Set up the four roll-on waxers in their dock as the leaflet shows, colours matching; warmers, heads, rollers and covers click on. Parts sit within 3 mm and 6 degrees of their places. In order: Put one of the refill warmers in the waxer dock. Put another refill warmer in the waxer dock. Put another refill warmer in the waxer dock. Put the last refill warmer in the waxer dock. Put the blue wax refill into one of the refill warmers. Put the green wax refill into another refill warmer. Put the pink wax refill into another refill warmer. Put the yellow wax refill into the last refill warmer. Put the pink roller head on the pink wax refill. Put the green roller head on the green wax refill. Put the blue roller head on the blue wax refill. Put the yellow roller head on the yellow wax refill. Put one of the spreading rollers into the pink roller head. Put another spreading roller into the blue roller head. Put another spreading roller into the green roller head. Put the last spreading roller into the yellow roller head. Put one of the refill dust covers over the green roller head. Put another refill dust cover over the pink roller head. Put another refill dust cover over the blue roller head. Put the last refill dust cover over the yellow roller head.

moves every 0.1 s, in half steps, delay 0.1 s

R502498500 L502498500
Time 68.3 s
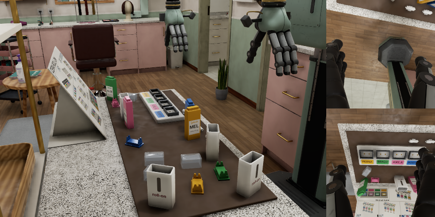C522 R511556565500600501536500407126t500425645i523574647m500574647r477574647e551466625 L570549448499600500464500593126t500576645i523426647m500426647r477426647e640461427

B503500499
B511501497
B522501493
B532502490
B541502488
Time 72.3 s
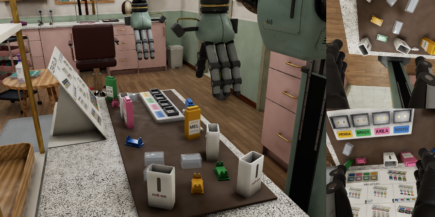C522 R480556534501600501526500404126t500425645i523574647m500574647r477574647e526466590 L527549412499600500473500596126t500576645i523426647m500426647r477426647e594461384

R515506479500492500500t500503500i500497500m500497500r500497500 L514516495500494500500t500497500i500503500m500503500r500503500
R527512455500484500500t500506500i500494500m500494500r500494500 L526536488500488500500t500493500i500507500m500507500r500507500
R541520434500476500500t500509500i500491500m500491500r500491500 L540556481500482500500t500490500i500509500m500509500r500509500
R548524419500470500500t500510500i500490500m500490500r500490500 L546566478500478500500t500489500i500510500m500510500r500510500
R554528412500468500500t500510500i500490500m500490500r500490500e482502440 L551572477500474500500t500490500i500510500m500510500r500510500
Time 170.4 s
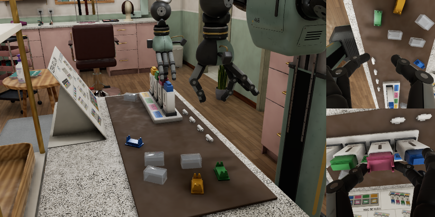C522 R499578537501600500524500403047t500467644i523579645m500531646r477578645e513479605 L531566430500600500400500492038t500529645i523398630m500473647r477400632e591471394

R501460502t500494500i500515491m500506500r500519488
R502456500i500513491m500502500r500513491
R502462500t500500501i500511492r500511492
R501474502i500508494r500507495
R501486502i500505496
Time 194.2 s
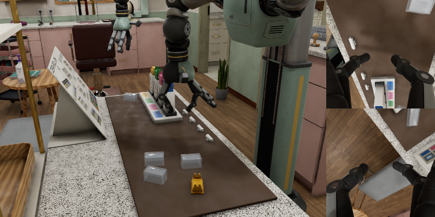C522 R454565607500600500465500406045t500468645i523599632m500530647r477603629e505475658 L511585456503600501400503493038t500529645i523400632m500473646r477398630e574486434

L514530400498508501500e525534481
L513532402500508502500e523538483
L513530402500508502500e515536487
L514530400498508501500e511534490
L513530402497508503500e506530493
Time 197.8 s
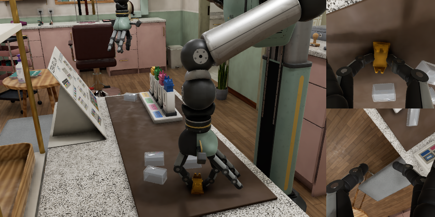C522 R454566607500600500465500406045t500468645i523599632m500530647r477603629e505475658 L519611405500600500400500509019t500519645i523404634m500482647r477402633e582508427

L492442560500496500500t500488496i500504502m500519493r500501501
L487442585500496500500i500504503m500520492r500498498
L485446597500496500500t500487495i500504503m500521492
L486452601500494498500t500486495m500522491r500499499
L486456601500494498500t500485494i500503502m500522490r500503502
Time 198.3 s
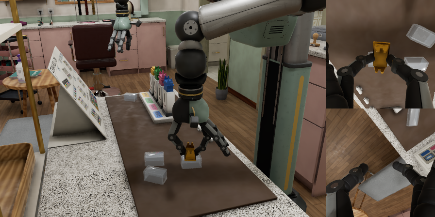C522 R454565607500600500465500406045t500468645i523599632m500530647r477603629e505475658 L515598423500600500400500505018t500519645i523408637m500483646r477405635e585504426

L484456601500494500500t500484494m500523490r500505504e470466513
L485454605t500483493i500502501m500524489r500505503e460458519
L485454603500496498500i500502501m500525488e457454523
L487456604502494499500t500482492i500502501m500526487e452458527
L485456603502494499500t500481492i500502501m500528487r500503502e451454531
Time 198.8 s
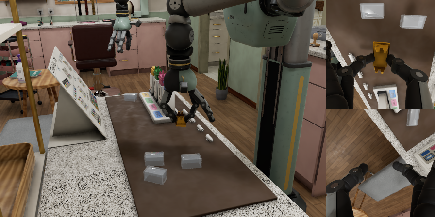C522 R454566607500600500465500406045t500468645i523599632m500530647r477603629e505475658 L510586454500600500400500499017t500518645i523412640m500484646r477410639e575492431

L486458601500494498500m500529486e448452537
L486458601500494498500t500480491i500502501m500530485r500503502e447460539
L486456601502494500500t500479491i500502501m500531484r500503502e448458545
L486456601502494500500t500478490m500532483e448452553
L486460600i500502501m500533482r500503501e447460555
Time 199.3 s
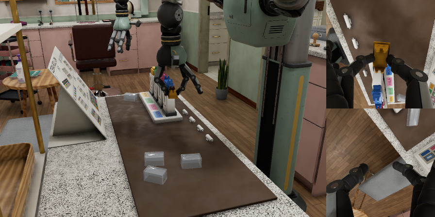C522 R454566607500600500465500406045t500468645i523599632m500530647r477603629e505474658 L505574481501600500400501493017t500518645i523414641m500484646r477414641e562479442

L486462600500496498500t500477489i500502502m500534481e448474553
L484472599500494498500e447478557
L485486597502494500500t500475488i500503502m500536480r500501501e449472568
L486494600502494500500i500502501m500537479r500502501e450476570
L487496604500494500500t500474487m500538478e445490573
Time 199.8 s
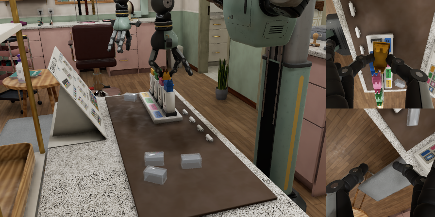C522 R454566607500600500465500406045t500468645i523599632m500530647r477603629e505475658 L500568509501600500401501488017t500518645i523417643m500484646r477417642e548472459

L484498607500494500500t500473487i500502500m500539477r500502501e444502577
L484500607502494500500t500473486i500502501m500540476r500502501e448506578
L484500609502494500500t500472485i500503501m500541474r500502501e451506583
L484498607502494500500e456508588
L484498609502496500500t500471485i500502501m500542473r500502501e461510591
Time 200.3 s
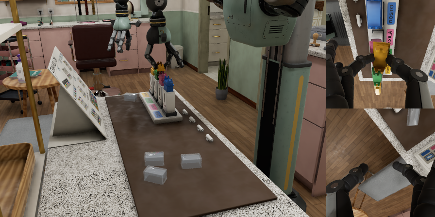C522 R454566607500600500465500406045t500468645i523599632m500530647r477603629e505475658 L494568539502600500402502483017t500518644i523420644m500483646r477420644e534472481

L484500607500494500500e467512595
L484498607500494500500e472512598
L485500605501494502500e478516598
L487508598501496502500e484520593
L489518580502496500500e488524582
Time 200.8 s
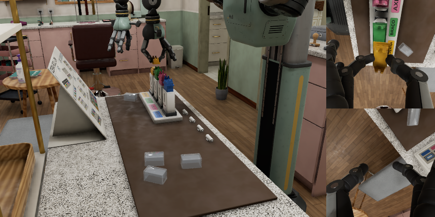C522 R454566607500600500465500406045t500468645i523599632m500530647r477603629e505474658 L489569565502600500402502478017t500518644i523421645m500483646r477421644e528474503

L493524554
L497526530
L501516513
hold
hold
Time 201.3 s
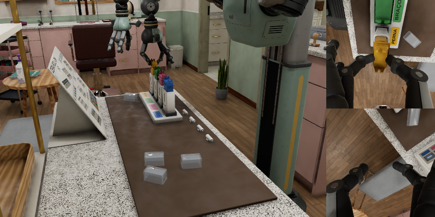C522 R454566607500600500465500406045t500468645i523599632m500530647r477603629e505475658 L487574576502600501403502477017t500518644i523421645m500483646r477421644e526480516

hold
L502498499500498500500
hold
L502504499500500498500
L502508499499500494500
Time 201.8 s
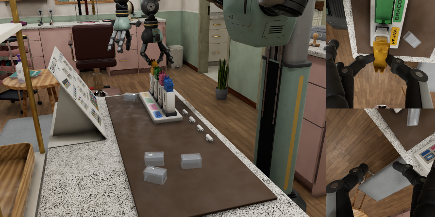C522 R454566607500600500465500406045t500468645i523599632m500530647r477603629e505475658 L488574576502600501403503476017t500518644i523421645m500483646r477421644e526480516

L502510499
L502510499
L502510499
L502512499
L502516499
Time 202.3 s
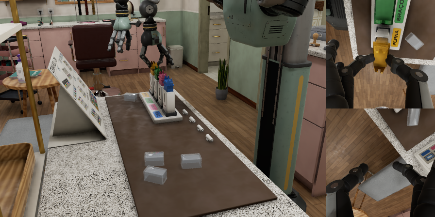C522 R454566607500600500465500406045t500468645i523599632m500530647r477603629e505475658 L487577576505600501403505476017t500518644i523421645m500483646r477421644e525482517

L505520497
L505524497
L502528499
L502522499
hold
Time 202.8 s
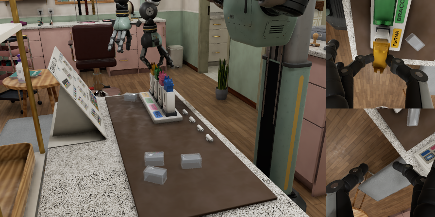C522 R454565607500600500465500406045t500468645i523599632m500530647r477603629e505475658 L487579576505600501403505475016t500517644i523421645m500483646r477421644e525483518

L504512499
L504504499
L504502499
hold
hold
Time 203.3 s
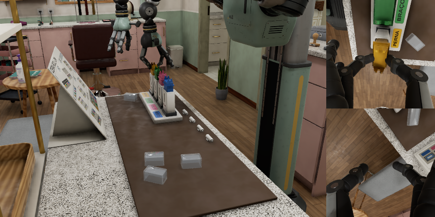C522 R454566607500600500465500406045t500468645i523599632m500530647r477603629e505475658 L487579576505600501403505476016t500517644i523421645m500483646r477421644e525483518

L504500499t500485494i500501500m500524490
L502500499t500499500i500501500m500501500
L502498499t500501500i500499500m500499500
Li500499500
Lt500501499
L502494499m500501499
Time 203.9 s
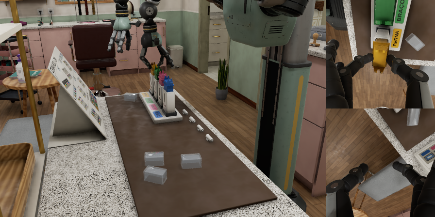C522 R454566607500600500465500406045t500468645i523599632m500530647r477603629e505475658 L487578576505600501403505476021t500519644i523421645m500480647r477421644e525483517

L502472499t500504500i500499499m500496500r500498499
L503454495t500502501i500477484m500501500r500481489
L513456481t500499500i500477485m500504499r500477485
L522468462t500493498i500486491m500513496r500486490
L534482436500498500500t500501500i500493494m500501500r500492493
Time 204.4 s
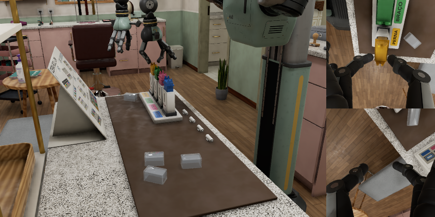C522 R454566607500600500465500406045t500468645i523599632m500530647r477603629e505475658 L489570574505600501403505476022t500521644i523402632m500482646r477403634e527477512

L546494412500498502500t500496499i500499499m500506498r500496497
L553498402t500502501i500497497m500494502e517486395
L553498400500500502500r500496496
L555498402i500498499m500495502r500497497
L555500400
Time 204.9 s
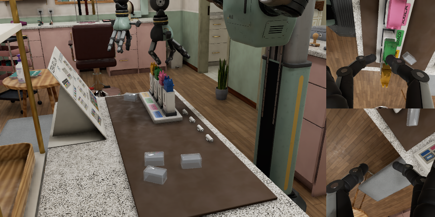C522 R454566607500600500465500406045t500468645i523599632m500530647r477603629e505475658 L500569553503600501403503475018t500519644i523399630m500483646r477400631e531474490

L553500400500498502500t500501501
L553500400e551496408
L553498400
L551498408
L545502418498500501500
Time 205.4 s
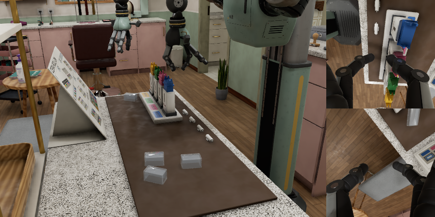C522 R454566607500600500465500406045t500468645i523599632m500530647r477603629e505475658 L514569526501600501403501474022t500521645i523397629m500481647r477398629e544474463

L535510434
L525534457
L517562473e498536481
L510586484e484546488
L510600486500498500500e477560494
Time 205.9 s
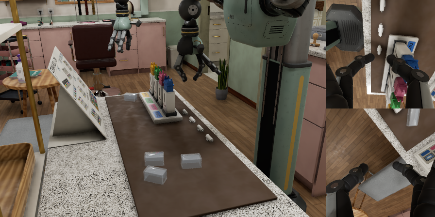C522 R454565607500600500465500406045t500468645i523599632m500530647r477603629e505475658 L523577510500600500403500474022t500521645i523397629m500481647r477398629e553479449

L512600486e479564493
L511590488e483558496
L508568492
L505544495
L503520497
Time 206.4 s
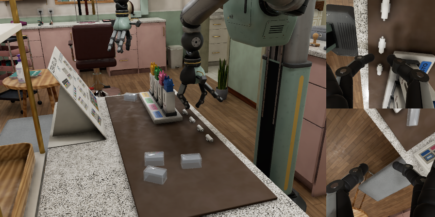C522 R454566607500600500465500406045t500468645i523599632m500530647r477603629e505474658 L525603506501600500404501473022t500521645i523397629m500481647r477398629e548496448

L502506499
hold
hold
L502498500
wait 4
L500506498501502502500
L499514498
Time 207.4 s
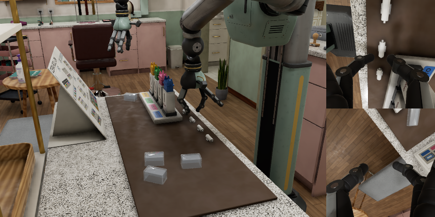C522 R454566607500600500465500406045t500468645i523599632m500530647r477603629e505474658 L525605506501600500404501473022t500521645i523397629m500481647r477398629e548496448

L500520498
L500526500
L502526500
L502522500
L502516500
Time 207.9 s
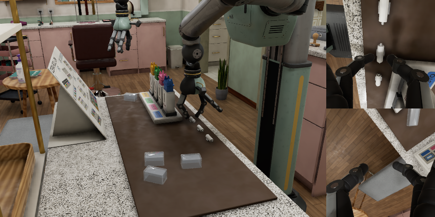C522 R454566607500600500465500406045t500468645i523599632m500530647r477603629e505474658 L524611506500600500403500474022t500521645i523397629m500481647r477398629e547500448

L502510500
hold
hold
Lt500498500m500502500
Lt500495500m500505500
Lm500505500
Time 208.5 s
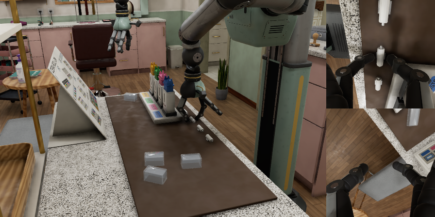C522 R454566607500600500465500406045t500468645i523599632m500530647r477603629e505474658 L524613506499600500403500474021t500520645i523397629m500482647r477398629e547502448

Lt500494500m500505500
Lt500494500m500505500
Lt500494500m500505500
Lt500493500m500503500
Lt500493499m500500499
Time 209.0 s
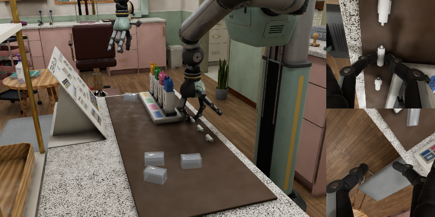C522 R454566607500600500465500406045t500468645i523599632m500530647r477603629e505474658 L524613506499600500403499474010t500515646i523397629m500487647r477398629e547502448

Lt500496498i500501501m500506498r500501501
Lt500496498i500503503m500508497r500505504
Li500504504m500509497r500506505
Lt500496498i500505504m500507498r500506505
Lr500505504
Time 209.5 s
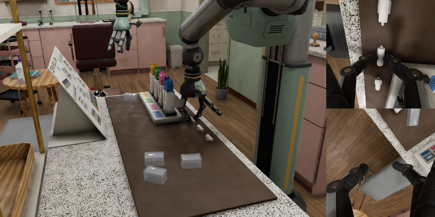C522 R454566607500600500465500406045t500468645i523599632m500530647r477603629e505474658 L524613506499600500403499474008t500514646i523400631m500488647r477401632e547502448

Lt500495498i500502501r500506504
hold
L502496500
L502476500
L500450502
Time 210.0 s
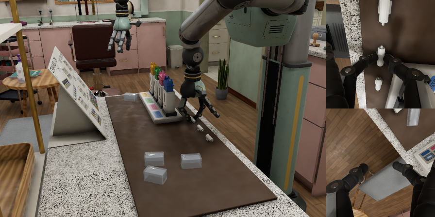C522 R454566607500600500465500406045t500468645i523599632m500530647r477603629e505474658 L524613506500600500403500474008t500514645i523408638m500488647r477409637e547502448

L495422505e510446502
L494402507e516432502
L491394510e517432506
L491396512
L485398519
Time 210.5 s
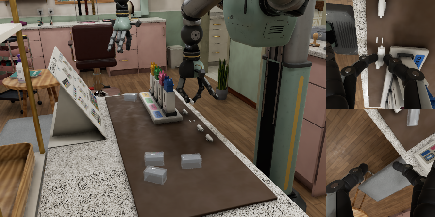C522 R454565607500600500465500406045t500468645i523599632m500530647r477603629e505475658 L522589508499600501403499474008t500514645i523408638m500488647r477409637e552485448

L477404527
L468424538498502500500
L459448550e469464552
L445472565e452478569
L437490573e442496577
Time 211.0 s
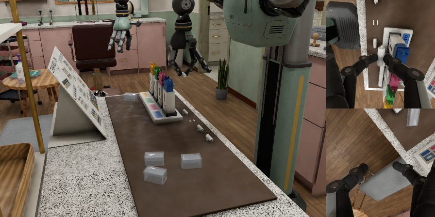C522 R454565607500600500465500406045t500468645i523599632m500530647r477603629e505475658 L514569518499600500403499475008t500514645i523408638m500488647r477409637e547473460

L441502574e444504577
L447504567502502500500e454504571
L461504548
L474502531
L488500514
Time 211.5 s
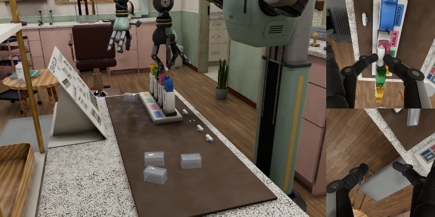C522 R454566607500600500465500406045t500468645i523599632m500530647r477603629e505475658 L499569535500600500403501476008t500514645i523408638m500488647r477409637e536474476

hold
L502500499
hold
hold
hold
hold
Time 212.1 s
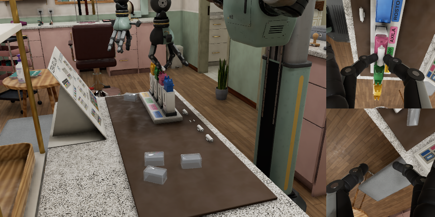C522 R454566607500600500465500406045t500468645i523599632m500530647r477603629e505475658 L498570536500600501403500476008t500514645i523408638m500488647r477409637e535475476

L503498497
hold
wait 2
L502504499
L502510499498502501500
L502512499
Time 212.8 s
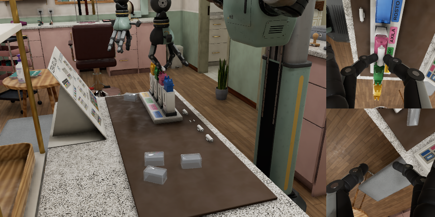C522 R454566607500600500465500406045t500468645i523599632m500530647r477603629e505475658 L498570536500600501403500476008t500514645i523408638m500488647r477409637e535475476

L504512499
L504510499
L502510499
L503508497
L502508499
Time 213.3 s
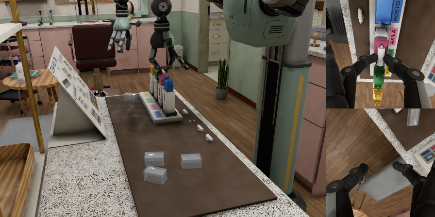C522 R454566607500600500465500406045t500468645i523599632m500530647r477603629e505475658 L498573536499600499403499477008t500514645i523408638m500488647r477409637e534476477

L502506499
hold
L502500499
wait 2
L502502499t500489496m500518492
L502506499t500480490i500496497m500531482r500501501
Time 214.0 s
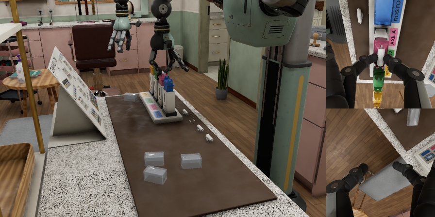C522 R454566607500600500465500406045t500468645i523599632m500530647r477603629e505475658 L498575536499600500403499477008t500514645i523408638m500488647r477409637e534477477

L504508499t500471483i500498499m500542469r500504503
L504512499i500501500r500506504
L502516499i500502501r500507504
L503518497i500503502m500541471r500507504
Li500507504r500506503
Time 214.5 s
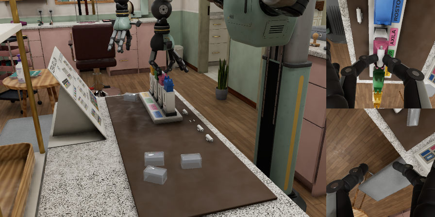C522 R454565607500600500465500406045t500468645i523599632m500530647r477603629e505475658 L498575536499600500403499477005t500512644i523410639m500489646r477416642e534478477

L505516497t500472484i500506504r500506503
L505508497
L505498497i500503502
L503492497i500501500
L502488499
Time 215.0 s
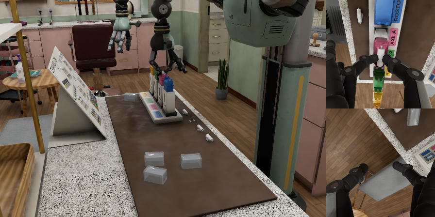C522 R454566607500600500465500406045t500468645i523599632m500530647r477603629e505475658 L498575536499600499403499477004t500512644i523417643m500489646r477421645e534478477

L504488499
Li500503501r500501500
hold
Li500504502
Li500504502
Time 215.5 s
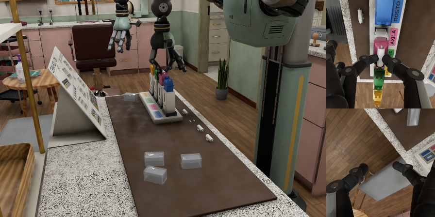C522 R454566607500600500465500406045t500468645i523599632m500530647r477603629e505475658 L498574536499600500403499477004t500512644i523419644m500489646r477423645e534477476

L502504499
L502508499t500478488i500501500m500533480
L502506499t500492497i500499499m500512495
Lt500501500i500498499m500501500
Lm500500499
Lt500501500m500500499
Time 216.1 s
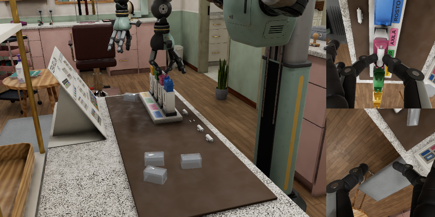C522 R454566607500600500465500406045t500468645i523599632m500530647r477603629e505475658 L498575536499600500403499477009t500514645i523420644m500487647r477423645e534478477

L502500499
Lt500503500i500499499m500498500r500498499
Lt500507500i500492496m500494500r500491495
Lt500511500i500485491m500490500r500486493
Lt500507500i500484490m500493500r500482489
Li500487491m500497500r500486491
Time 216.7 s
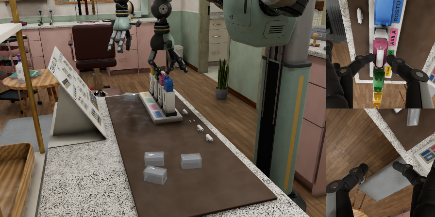C522 R454566607500600500465500406045t500468645i523599632m500530647r477603629e505475658 L498575536499600499403499477023t500521645i523410639m500480646r477412640e534478477

Li500491493r500489492
Li500494495
Lr500496497
hold
L502496499
L502492499r500499499
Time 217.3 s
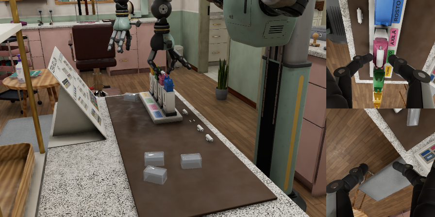C522 R454566607500600500465500406045t500468645i523599632m500530647r477603629e505475658 L498575536499600499403499477027t500523645i523398630m500478646r477398630e534478477

L502478499
L506466493t500499500m500501500
L514470477t500498500m500503500r500499499
L525484455t500492498i500503502m500511497r500501501e526488459
L540496429500498500500t500498500i500499500m500502500r500499499e538496437
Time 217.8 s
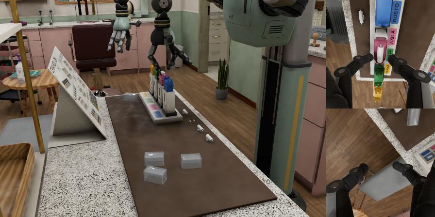C522 R454566607500600500465500406045t500468645i523599632m500530647r477603629e505475658 L499570534499600499403499477025t500522645i523398630m500479646r477399630e536475474

L548498411t500494499i500501501m500507498r500499499e550502420
L552500404t500502501i500498498m500496502r500498498e560504416
L552502404i500499499e565506421
L548512413500498498500r500497497e561516428
L544528420m500498500e554524439
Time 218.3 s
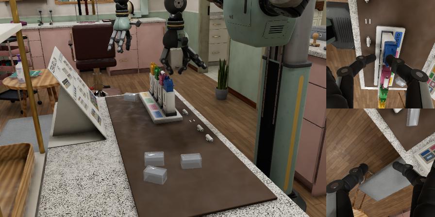C522 R454565607500600500465500406045t500468645i523599632m500530647r477603629e505475658 L511569511499600500403499476018t500519645i523398630m500483646r477400631e551475454

L541546426
L540560427
L541568426
L540568427500498500500
L542568428e553544459
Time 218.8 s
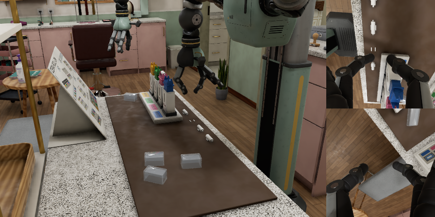C522 R454566607500600500465500406045t500468645i523599632m500530647r477603629e505475658 L522583490500600500403500475021t500520645i523398629m500481646r477400631e566485438

L543568426
L537562433
L533558440e552554472
L525544455e540546481
L518528469
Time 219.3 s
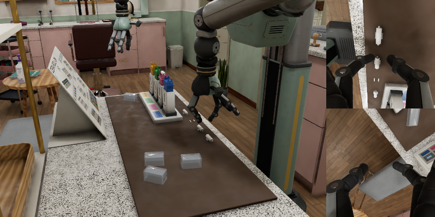C522 R454565607500600500465500406045t500468645i523599632m500530647r477603629e505475658 L533601471500600500403500474022t500520645i523398629m500481646r477400631e582498428

L510512486
L505502497
L501498502500498500500
hold
hold
